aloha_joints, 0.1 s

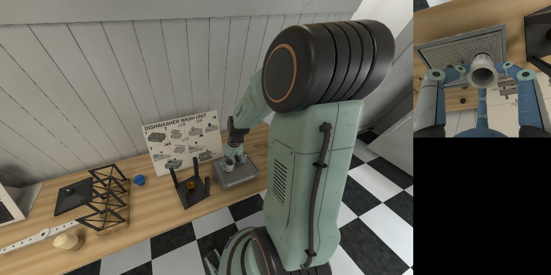R joints 22 13 128 6 31 -65, 336 -138 132, 2 0 -100, 79 62 2, 50, tips 0 -32 145, 29 17 146, -29 17 146. Torso joints 290. Base. Camera 42 169 724, 61 -35 -71, -50 -86 0
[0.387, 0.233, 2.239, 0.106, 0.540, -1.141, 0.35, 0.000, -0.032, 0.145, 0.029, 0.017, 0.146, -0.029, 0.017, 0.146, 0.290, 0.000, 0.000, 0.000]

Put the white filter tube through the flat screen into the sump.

[0.385, 0.238, 2.251, 0.105, 0.514, -1.086, 0.25, 0.000, -0.003, 0.132, -0.008, -0.006, 0.123, 0.009, -0.003, 0.123, 0.290, 0.000, 0.000, 0.000]
